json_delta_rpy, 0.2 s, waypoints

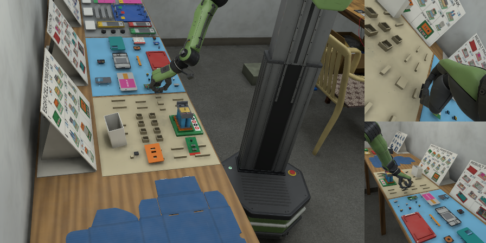R 100 -629 35, -24 -11 -97, 23 -97 6, 0, tips 17 38 106, 19 52 108, 7 44 67, -10 41 59. Base. Camera 1535 -596 922, -81 5 -59, -1 99 10

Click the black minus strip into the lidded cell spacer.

{"arm": {"position": {"x": 8.4, "y": 5.7, "z": 3.8}, "rotation": {"roll": -0.4, "pitch": 0.3, "yaw": 0.0}, "thumb": {"thumb_x": 0.1, "thumb_y": 2.1, "thumb_z": -1.0}, "index": {"index_x": 0.0, "index_y": -2.0, "index_z": -1.1}, "middle": {"middle_x": -0.1, "middle_y": 0.0, "middle_z": -0.2}, "ring": {"ring_x": 0.0, "ring_y": 0.3, "ring_z": -0.1}}}
